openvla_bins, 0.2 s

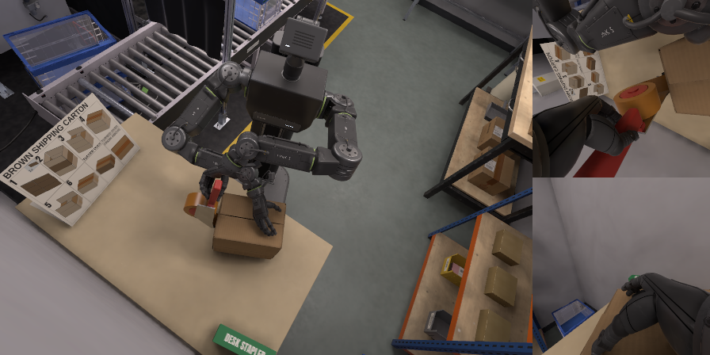R 35 159 1062, 62 60 50, -19 74 -65, 81, tips 19 -9 103, 18 90 104, 3 89 105, -10 90 102, -20 79 89. L -166 61 907, -24 97 -1, 81 19 -55, 12, tips 25 -29 103, 16 -59 106, 4 -49 105, -9 -42 100, -23 -46 91. Base. Camera 1972, 18 -47 -87

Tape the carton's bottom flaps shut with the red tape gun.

128 128 128 128 128 128 255 128 128 128 128 128 128 128 128 128 128 128 128 129 128 128 129 128 128 126 131 128 0 128 128 128 128 128 128 128 128 128 128 128 128 128 128 128 128 128 128
